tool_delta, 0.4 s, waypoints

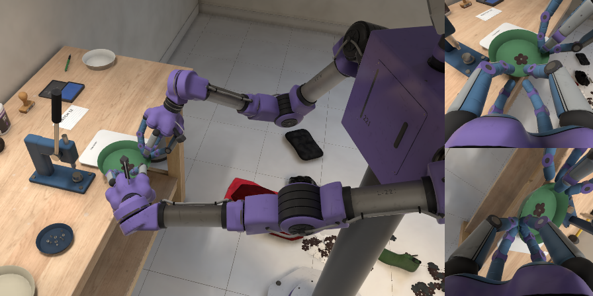R -201 959 937, -44 87 -24, -88 -35 32, 5, tips 0 -12 178, 12 0 179, 1 12 179, -11 -1 178. L -247 954 811, -26 48 84, 57 -62 54, 32, tips 0 27 178, 26 1 179, 0 -25 178, -26 -1 178. Camera 1007, 3 70 71, 100 -4 0

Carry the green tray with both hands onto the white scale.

R500500500500500500495t500512493i483495490m496483490r515502491 L509503436493500503505t500502501i503499500m500498501r497501501
